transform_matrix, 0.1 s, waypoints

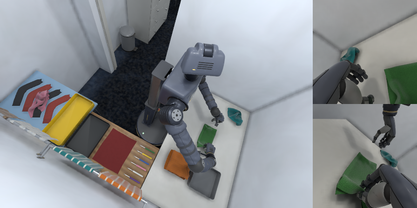R 493 -94 838, -1 17 -99, -6 98 17, 1, tips 19 35 125, 22 53 126, 4 50 127, -13 47 122, -28 49 110. L 469 154 893, 0 0 -100, -90 -43 0, 40, tips 15 -19 124, 21 -75 125, 4 -74 125, -12 -75 122, -28 -77 109. Base. Camera 48 -497 2085, -10 38 -92, 85 51 12
right matrix: -0.998 -0.059 -0.008 0.493 -0.060 0.984 0.169 -0.094 -0.002 0.169 -0.986 0.838; gripper: 0.001; thumb: 0.019 0.035 0.125; index: 0.022 0.053 0.126; middle: 0.004 0.050 0.127; ring: -0.013 0.047 0.122; little: -0.028 0.049 0.110
left matrix: 0.433 -0.901 0.001 0.469 -0.901 -0.433 0.000 0.154 0.000 -0.001 -1.000 0.893; gripper: 0.040; thumb: 0.015 -0.019 0.124; index: 0.021 -0.075 0.125; middle: 0.004 -0.074 0.125; ring: -0.012 -0.075 0.122; little: -0.028 -0.077 0.109
base: 0.000 0.000 0.000

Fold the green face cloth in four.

right matrix: -0.998 -0.061 -0.015 0.493 -0.062 0.988 0.144 -0.091 0.006 0.145 -0.989 0.852; gripper: 0.000; thumb: 0.023 0.082 0.096; index: 0.018 0.026 0.111; middle: 0.005 0.034 0.117; ring: -0.013 0.048 0.122
left matrix: 0.433 -0.901 0.001 0.468 -0.901 -0.433 0.000 0.154 0.001 -0.001 -1.000 0.892; middle: 0.004 -0.075 0.125
